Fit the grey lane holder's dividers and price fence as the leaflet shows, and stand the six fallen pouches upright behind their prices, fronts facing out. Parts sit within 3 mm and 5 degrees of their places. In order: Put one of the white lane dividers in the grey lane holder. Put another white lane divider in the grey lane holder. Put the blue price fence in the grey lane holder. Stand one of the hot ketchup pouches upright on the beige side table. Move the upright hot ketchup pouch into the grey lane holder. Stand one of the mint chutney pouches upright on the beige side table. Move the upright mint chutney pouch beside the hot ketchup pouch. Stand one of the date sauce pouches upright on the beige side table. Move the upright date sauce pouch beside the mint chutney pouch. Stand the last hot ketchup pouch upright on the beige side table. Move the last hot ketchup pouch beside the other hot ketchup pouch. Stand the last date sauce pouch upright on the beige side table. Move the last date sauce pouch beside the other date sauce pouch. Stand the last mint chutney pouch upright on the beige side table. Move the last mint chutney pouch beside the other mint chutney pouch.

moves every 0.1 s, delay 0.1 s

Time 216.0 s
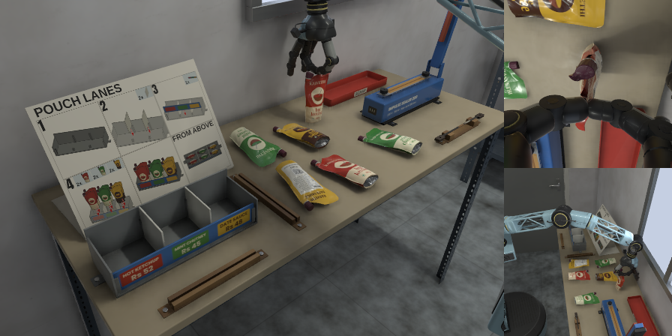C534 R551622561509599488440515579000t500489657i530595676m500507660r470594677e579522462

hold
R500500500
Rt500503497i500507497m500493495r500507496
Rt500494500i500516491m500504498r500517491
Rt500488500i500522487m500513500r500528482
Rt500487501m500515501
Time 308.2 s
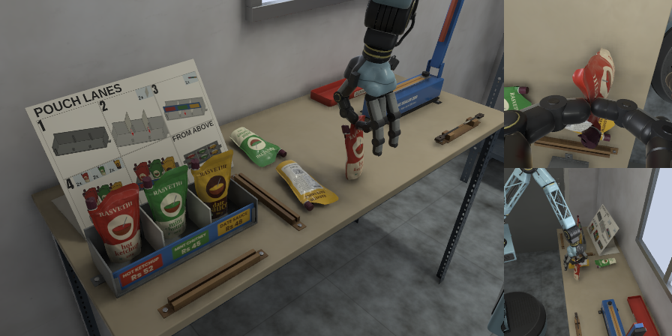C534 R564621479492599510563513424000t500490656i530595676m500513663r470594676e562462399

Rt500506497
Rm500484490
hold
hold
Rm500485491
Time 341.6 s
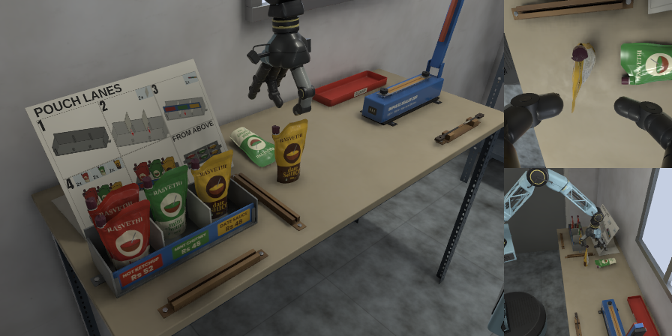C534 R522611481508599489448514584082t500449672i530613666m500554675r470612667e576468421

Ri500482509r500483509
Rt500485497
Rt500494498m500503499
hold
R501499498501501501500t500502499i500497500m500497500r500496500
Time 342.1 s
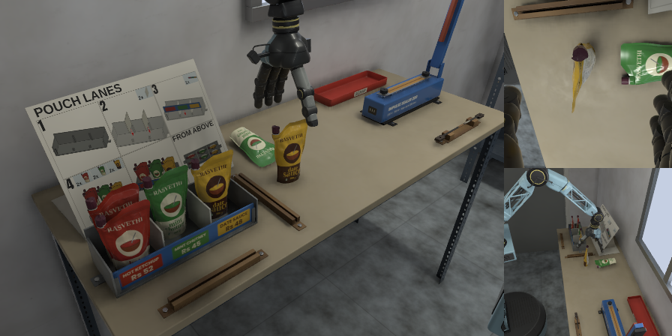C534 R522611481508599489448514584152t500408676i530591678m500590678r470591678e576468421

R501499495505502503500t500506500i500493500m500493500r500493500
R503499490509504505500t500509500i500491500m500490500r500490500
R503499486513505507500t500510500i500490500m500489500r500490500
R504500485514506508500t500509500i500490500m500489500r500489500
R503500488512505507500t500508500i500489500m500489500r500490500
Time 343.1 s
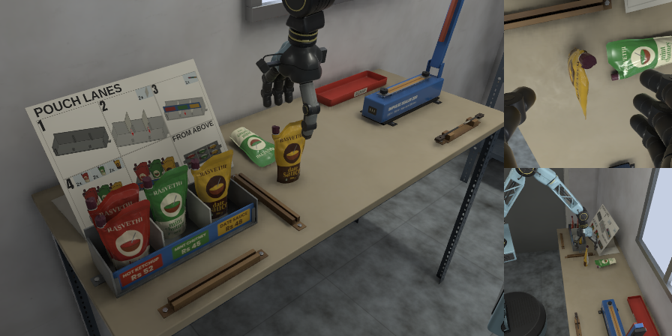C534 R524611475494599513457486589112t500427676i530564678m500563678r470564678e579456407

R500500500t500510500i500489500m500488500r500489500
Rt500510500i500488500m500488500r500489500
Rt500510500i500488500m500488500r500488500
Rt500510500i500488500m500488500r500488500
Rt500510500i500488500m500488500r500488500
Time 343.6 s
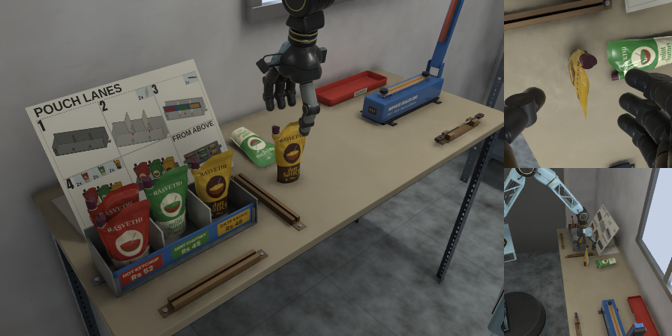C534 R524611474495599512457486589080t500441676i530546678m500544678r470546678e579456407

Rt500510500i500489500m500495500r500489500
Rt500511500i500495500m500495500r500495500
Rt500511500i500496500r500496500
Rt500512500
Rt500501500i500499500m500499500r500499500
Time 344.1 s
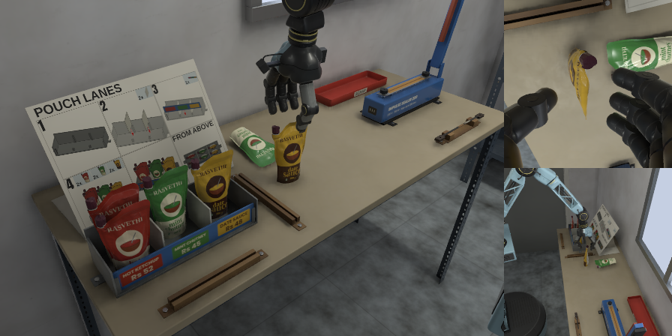C534 R524611474495599512457486589058t500454676i530535678m500535678r470535678e579456407

Rt500504499i500497500m500496500r500496500
Rt500502500i500500501m500499500r500499500
Rt500505500
Rt500505500i500501500
Rt500502500i500499499r500499500
Rt500505499i500495499m500496500r500496500
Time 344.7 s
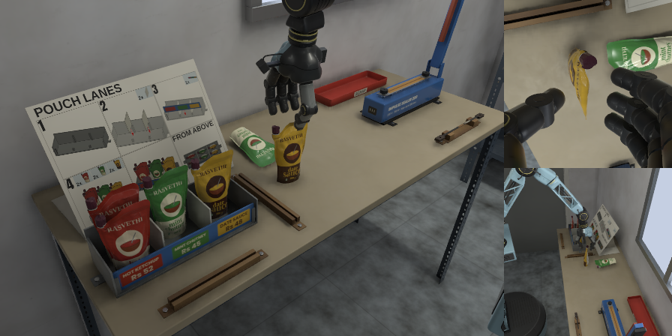C534 R524611474495599512457486589047t500462676i530534678m500533678r470533678e579456407

Rt500502500i500497500m500498500r500498500
Rt500501500i500501500m500501500r500501500
Rt500505500i500498500m500498500r500498500
Rt500500501i500500501m500499500r500500501
Ri500501500m500500501r500501500
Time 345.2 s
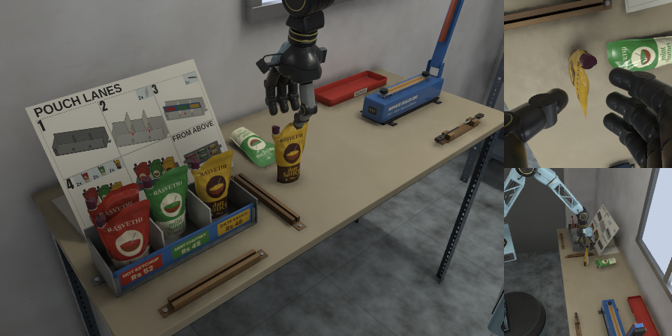C534 R524611474495599512457486589041t500466676i530531678m500530678r470531678e579456407

Rt500505499i500497499m500498499r500498499
Rt500502500i500500499m500501500r500500499
Rt500503500i500497500m500497500r500497500
Ri500500501m500499500r500500501
Rt500505499i500498500m500497500r500498500
Rt500502500i500499500r500499500
Rt500504499i500498500r500498500
Rt500500501i500499500r500499500
hold
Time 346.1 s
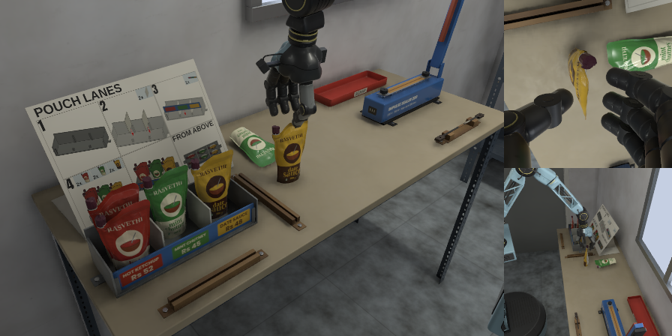C534 R524611474495599512457486589033t500471676i530528678m500527678r470528678e579456407

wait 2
R501507500500499500500t500502499i500498500m500498500r500498500
R501515500500498500500t500504499i500499500m500499500r500499500
R501521500500497500500t500502499
R501521500500497501500t500505500i500497500m500497500r500497500
R501518500i500496500m500496500r500496500
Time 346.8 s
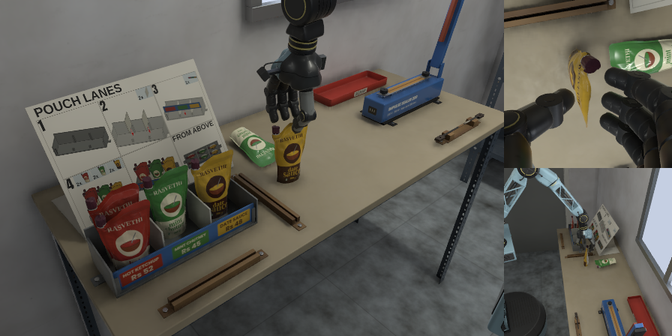C534 R524618474494599512454487588030t500473675i530527678m500526678r470527678e577460411

R501514500t500504500i500496500m500496500r500496500
R500508499t500504500i500496500m500496500r500496500
R500503500501500500500i500496500m500496500r500496500
Rt500501500i500501500m500501500r500501500
Rt500505499i500498500m500498500r500498500
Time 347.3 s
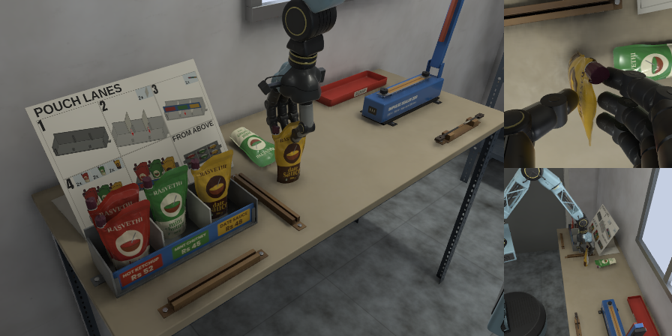C534 R524623474493599513453486587019t500478676i530521678m500520678r470521678e575462412

Rt500501500i500499500m500499500r500499500
Rt500504500i500496500m500496500r500496500
Rt500504500i500496500m500496500r500496500
Ri500496500m500496500r500496500
Rt500504500i500496500m500496500r500496500
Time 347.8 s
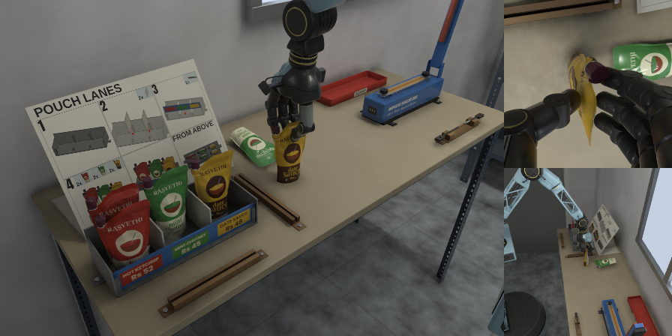C534 R524623474493599513453485587012t500482675i530518678m500517678r470518678e575461412

Rt500504500i500496500m500496500r500496500
Ri500496500m500496500r500496500
Rt500504500i500495500m500495500r500495500
Rt500504500i500495500m500495500r500495500
Rt500504500i500495500m500495500r500495500
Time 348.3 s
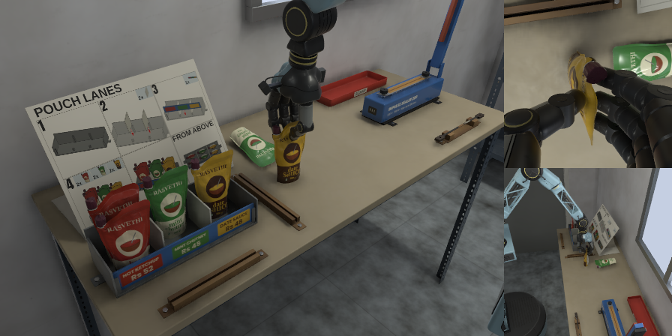C534 R524623474493599513453486587003t500486675i530513678m500513678r470513678e575461412

Rt500505500i500495500m500495500r500495500
Rt500505500i500495500m500494499r500495500
Rt500501500i500495500m500492499r500495500
Rt500503499i500498500m500496498r500498500
Rt500509497i500497499m500492497r500497499
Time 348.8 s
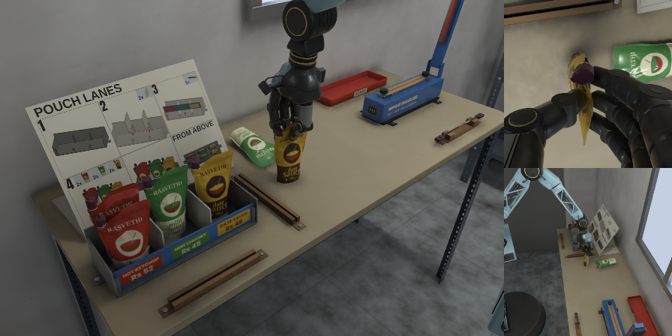C534 R524623474493599513453485587001t500487677i530506678m500511680r470506678e575461412

Rt500515493i500495497m500490495r500495497
Rt500518492i500493497m500487495r500493497
Ri500494497r500494497
hold
hold
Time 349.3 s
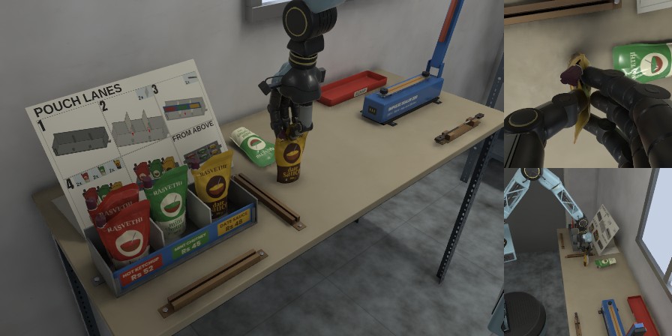C534 R524623474493599513453486587000t500490676i530500675m500513680r470501676e575461412

R500497500
R500493499
R499486498500499500500
R499479495
R497473490501499500500
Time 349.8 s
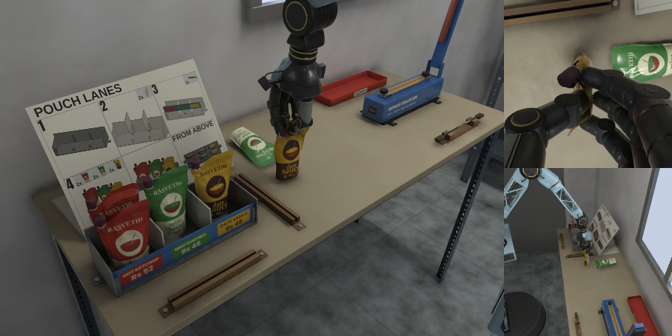C534 R524618473493599513453485587000t500492676i530500675m500515681r470500675e577459409

R495469483501498500500
R492466475501497501500
R489465469501496501500
R485468462502495501500
R479472457502494501500
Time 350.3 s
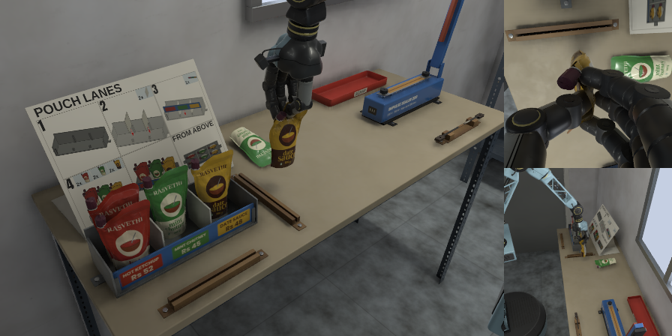C534 R519601460490598516448482583000t500495674i530500675m500517682r470500675e584448393

R474479454502494501500
R469484455502494501500
R464490458501495501500
R462493463501496501500
R463496470501496501500
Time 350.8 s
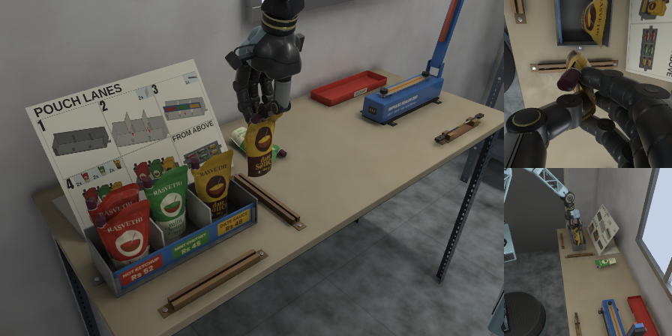C534 R504593439487598518441478577000t500495674i530499675m500517682r470500675e584445382

R466498476501497501500
R472500483
R479501488500499501500
R486500492
R492499495
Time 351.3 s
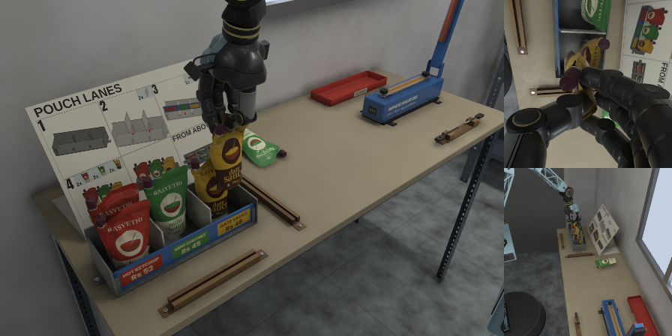C534 R488593428485597519438476575000t500495674i530499675m500517682r470500675e576447377

hold
hold
hold
hold
hold
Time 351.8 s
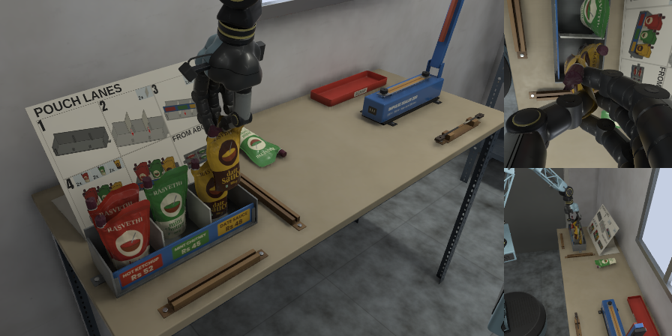C534 R487593428485597519438476575000t500494674i530499675m500517682r470500675e575447377

hold
hold
hold
R499502500
R499505499500501500500
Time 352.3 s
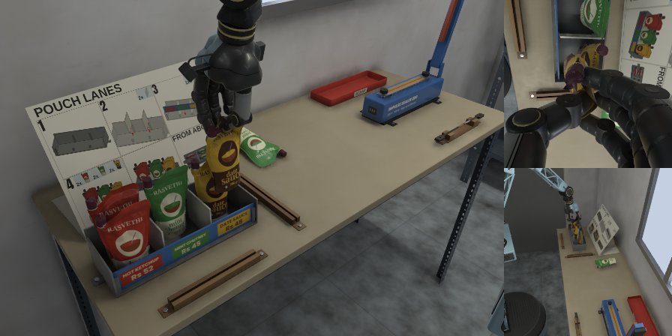C534 R487593428485597519438476575000t500494675i530499675m500517682r470500675e575447377

R499511499500502500500
R498516499500503500500
R497522499500503500500
R497527498500503500500
R498531498501504501500
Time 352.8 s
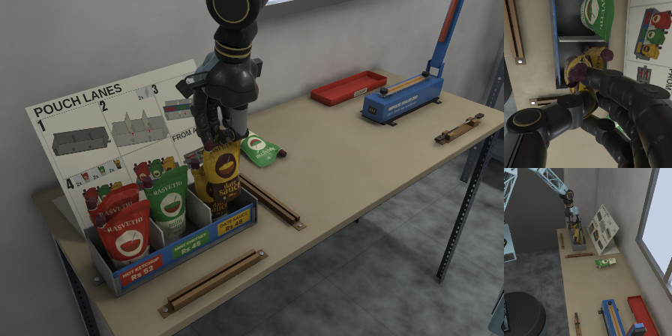C534 R486603427486597519442477578000t500496673i530499675m500518683r470500675e567451379

R499532499501503501500
R499530499500502500500
R500525500
R500519499
R500513499
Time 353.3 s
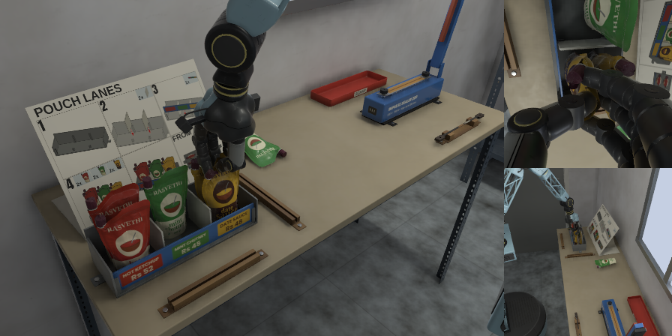C534 R486618427487597520444477580000t500498672i530499675m500519683r470500675e557458380

R500507500m500479491
R500503501
hold
hold
R500501500
hold
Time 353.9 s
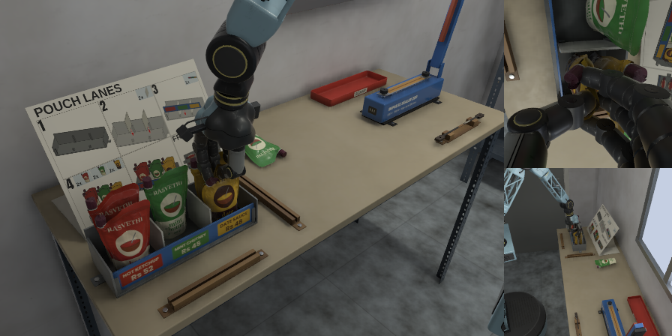C534 R485620427487597520444476580000t500497673i530499675m500519683r470500675e556459380

Rr500499500
Rt500505497i500502500m500481492r500501500
Rt500495500i500510502m500489494r500509502
Rt500485503i500517503m500498496r500517503
Rt500483503i500517503m500500496r500517503
Rt500483503i500516502m500503497r500516502
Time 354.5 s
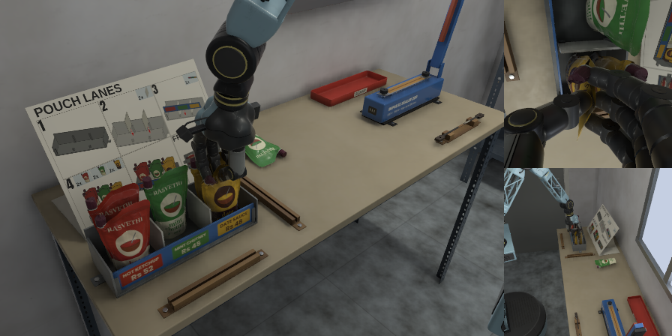C534 R485621427487597520444476580006t500487675i530512677m500516679r470513678e555459380

Rt500491501m500503499r500507501
Rt500497500i500503500r500503500
Ri500499500
R501495500
R501488500t500499500i500499500m500501500
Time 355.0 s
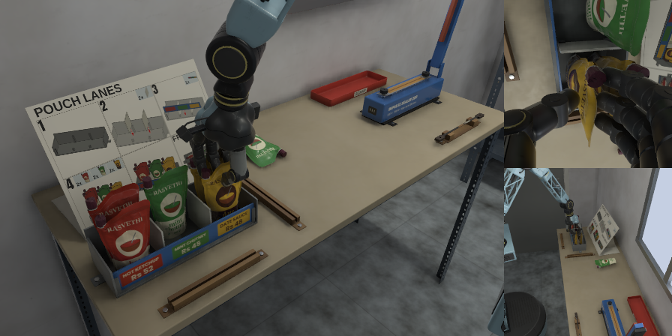C534 R486620427487597520444476580017t500478676i530520678m500519678r470519678e556459380

R500480500t500496500i500504500m500505500r500504500
R500475500t500493500i500507500m500508500r500508500e517488499
R500476499t500493500i500507500e517489499
R500479500i500505500m500505500
R500487500
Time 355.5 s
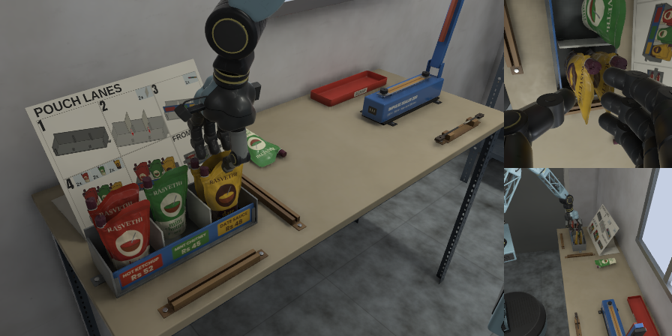C534 R486610427487597520445476580030t500472676i530526678m500526678r470526678e562455379

hold
hold
R500500500
hold
hold
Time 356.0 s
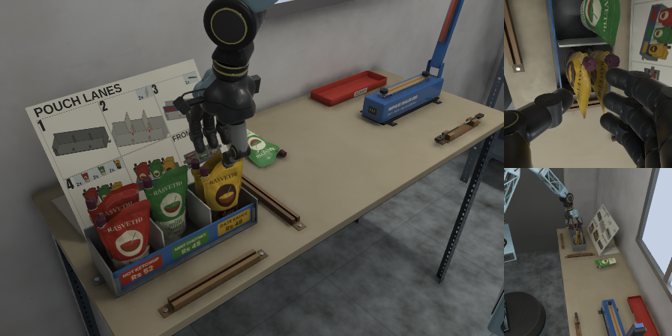C534 R485607427487597520444476580033t500471676i530527678m500527678r470527678e565453379

Rt500493502i500510503m500506502r500511503
Rt500475506i500532506m500525505r500532506
Rt500455505i500564498m500547504r500565498
Rt500445499i500576483m500552499r500576483
Rt500460496i500558480r500558480
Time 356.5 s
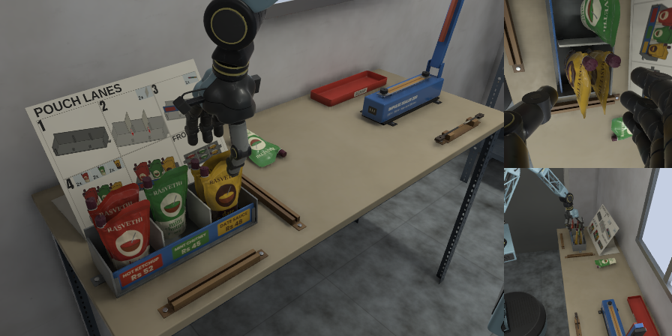C534 R485607427487597520444476580111t500434682i530585680m500569683r470585680e565453379

Rt500474494m500522495r500530485
Ri500516489r500516489
Rt500493497i500512491r500512491
R501500501t500497498m500500499
R503502507t500502499m500496500
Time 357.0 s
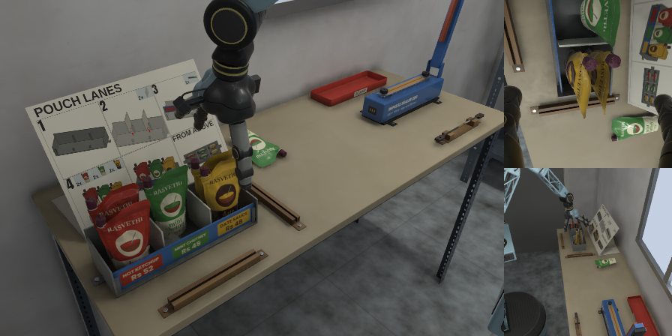C534 R486607427487597520444476580152t500409676i530624658m500590678r470623659e565453379

R506505514t500506500i500501499m500492500
R508507520t500509500m500491500
R509508523t500511499m500490499
R510508525500499500500t500509499m500490499
R510508525t500508499m500489499
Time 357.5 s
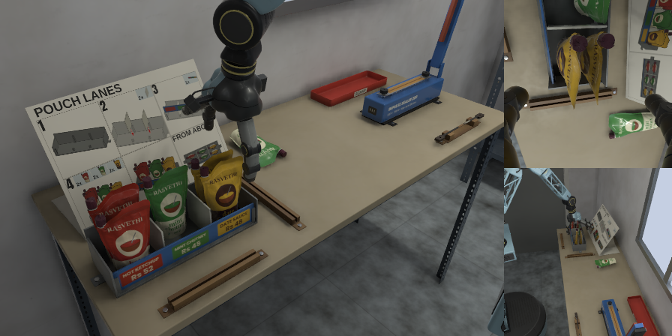C534 R490611437487597520444477579131t500421676i530623659m500576678r470624657e564455385

R510508525500499500500t500506500m500489500
R509508524t500506500m500489500
R509508524499499500500t500507500m500489500
R510508524499499500500t500508500m500489500
R511508525500499500500t500508500m500489501
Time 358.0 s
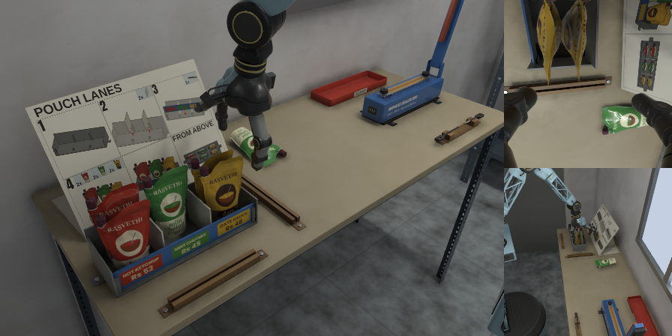C534 R495615450487597518442478579105t500430676i530623659m500559678r470624657e566458396

R510508524500498500500t500509500m500488501
R509508524t500509500m500488496
R510508525500499499500t500509500m500488492
R510508524499499499500t500509500m500489487
R509508524t500509500m500490486
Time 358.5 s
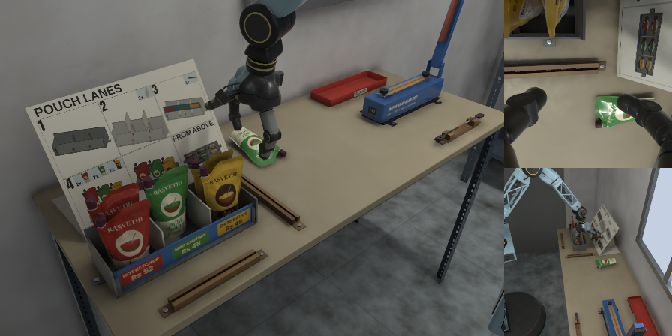C534 R500620463488598517440479577075t500442676i530623659m500540671r470624657e567462406

R510508525500499500500t500509500m500490490
R510509524500498500500t500509496m500491494
R509508524t500510491m500497498
R510508524500499500500t500511486m500498499
R510508524t500511485m500498500
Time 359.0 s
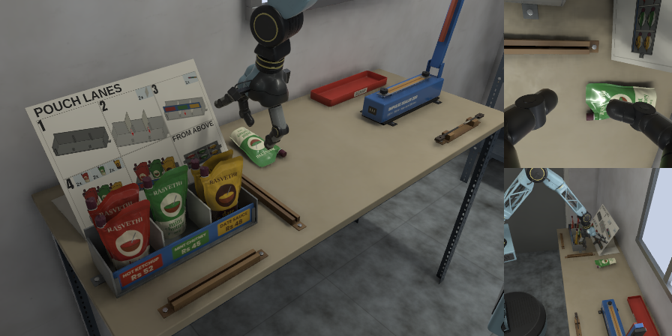C534 R505624476488598516438480576049t500457669i530623659m500530660r470624657e570467416

R510508524500499500500t500511489m500498500
R510508524499499500500t500509494
R510509524499498500500t500497504i500501499m500496498r500499501
R509509524t500494505i500502498m500500499r500501500
R509511523t500497500m500501500
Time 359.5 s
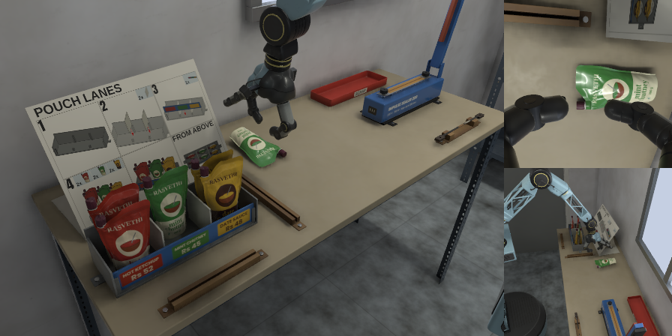C534 R510629489488598515436481575039t500464661i530622659m500526659r470624657e574473426

R508515520500500500500t500503497m500502501
R506520514
R503524509
R501526504t500503499
R501524501t500503499m500498499
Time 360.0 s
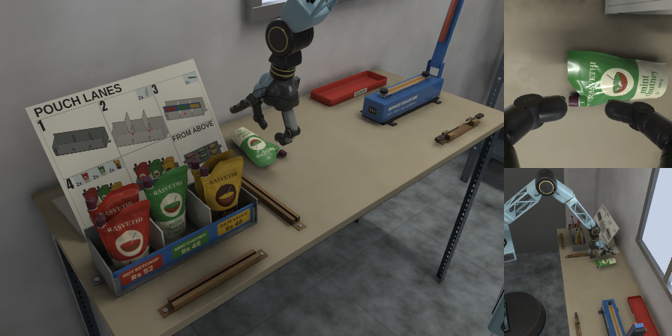C534 R512639495488598514436481575038t500466658i530622660m500528660r470624658e573479433

R501521500t500506498i500499500m500493497r500498502
R500513500t500502500i500503497m500500501r500501499
R500505500i500505496m500502501
R500500500i500505496
Ri500505496r500502498
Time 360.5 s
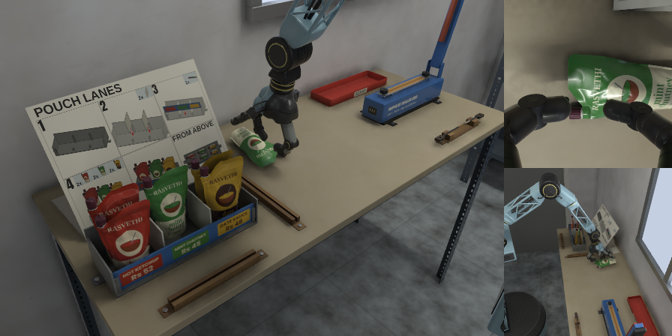C534 R513646495488598514436481575034t500470658i530623658m500527660r470623658e570485436

R500501500i500501499
R500507500
R501515499501499499500i500501499
R501521499r500503497
R500522499
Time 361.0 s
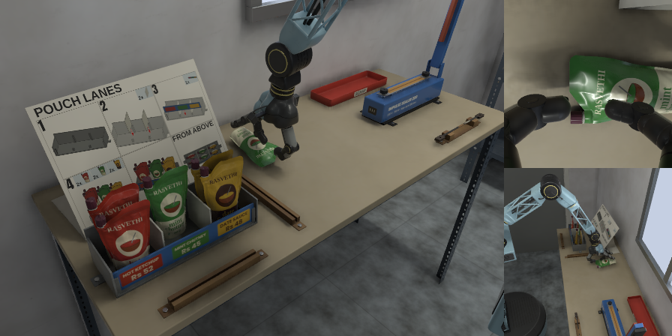C534 R513652495488598515435481574035t500470658i530623659m500528660r470623659e568488437

R501518500
R501514500t500501500m500499500r500502498
R499508501t500505500m500496500
R498504502t500508500m500492500
R498504502t500511500m500489500
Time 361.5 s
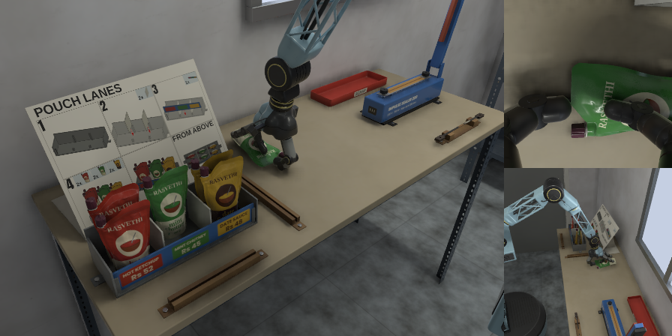C534 R513657496488598515435481574029t500472658i530623658m500525660r470622660e565492439

R498504503t500501500i500501499m500498499
R497505503t500505497i500499501m500491495r500499500
R497505504t500509495i500495504m500485492r500496503
R497505504t500512495i500491507m500483492r500493506
R497504503i500491507m500488495r500493505e502504504
